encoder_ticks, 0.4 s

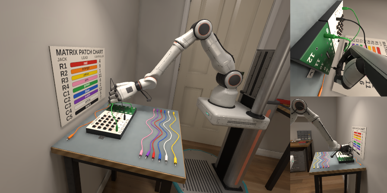R joints -2 37 110 -13 -40 -43, 809 52 65, 76 -36 -54, 45 89 4, 0, tips 23 52 156, 26 76 158, 9 64 89, -14 61 80, -31 60 72. Torso joints 516. Base. Camera 587 861 413, 0 -94 -34, -100 -3 9
2025,2473,3294,1905,1591,1556,0,23,52,156,26,76,158,9,64,89,-14,61,80,-31,60,72,516,0,0,2048

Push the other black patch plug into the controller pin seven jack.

2024,2473,3311,1921,1562,1561,0,28,79,140,32,51,141,9,64,89,-14,60,80,-30,59,72,516,0,0,2048
